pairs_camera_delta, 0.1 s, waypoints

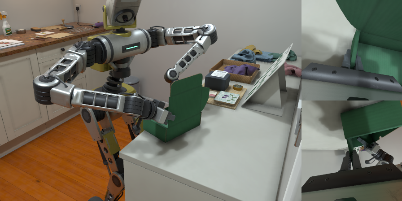R 76 62 1000, 64 21 74, -67 -32 67, 8. L 183 73 1183, 42 90 -10, -75 28 -60, 9. Base. Camera 597, 1 -90 -43

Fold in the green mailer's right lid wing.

R: position x=-3 y=+1 z=+0 rotation rx=-0.2 ry=-0.1 rz=-0.3 grip=+23 | L: position x=+0 y=+8 z=+4 rotation rx=+0.4 ry=+0.1 rz=-0.6 grip=-9 | base forward=+0 left=+0 turn_left=+0.0
